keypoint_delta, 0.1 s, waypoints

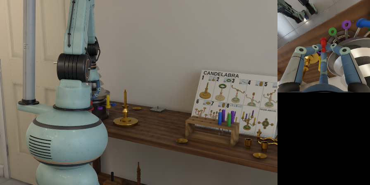R -246 484 1893, -2 100 -1, -3 1 100, 11, tips 0 -15 145, 12 7 146, -11 6 146. Base. Camera 626, 0 24 97, 100 0 0

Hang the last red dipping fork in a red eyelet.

R499500499502501495502500510t500497500i503502500m496503500 B500500500
